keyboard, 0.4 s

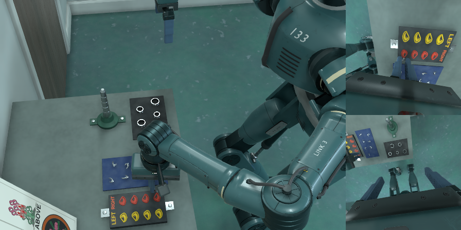R -15 665 858, 0 100 0, -20 0 98, 110. L -30 938 551, 0 100 1, -100 0 2, 10. Base. Camera 978, 1 77 64, 100 -1 0

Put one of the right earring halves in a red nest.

L> f11 s9 q9 x2
